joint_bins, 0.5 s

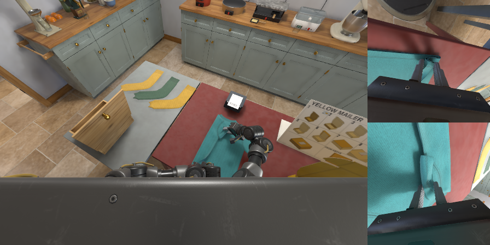R joints 11 -7 43 76 -55 -62 46, 515 -279 30, 47 36 -81, 44 70 56, 25. L joints 18 -6 -88 79 -5 -98 64, 273 -72 31, 30 22 -93, 40 86 33, 25. Torso joints 945. Base. Head 0 60. Camera 117 0 824, 50 0 -87, 0 -100 0

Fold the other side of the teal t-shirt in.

130 124 143 143 100 115 144 63 120 143 149 164 124 132 113 64 128 128 128 128 128 128
